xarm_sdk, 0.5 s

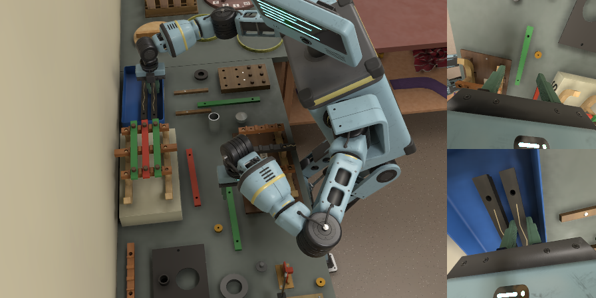R 656 -347 10, 0 1 -100, -100 3 1, 21. L 403 303 169, -1 0 -100, 100 0 -1, 66. Base. Camera 523 1180 1459, -6 -63 -77, -99 11 -2
right.set_servo_cartesian([656.3, -347.4, 10.1, 179.7, 0.5, -91.6])
right.set_gripper_position(162)
left.set_servo_cartesian([402.9, 303.0, 168.7, -179.4, 0.1, 90.0])
left.set_gripper_position(512)
base.move(0.0, 0.0, 0.0)

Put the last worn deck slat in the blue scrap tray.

right.set_servo_cartesian([655.7, -347.1, 5.3, 179.7, 0.6, -91.7])
right.set_gripper_position(277)
left.set_servo_cartesian([402.9, 302.8, 168.3, -179.4, 0.1, 90.0])
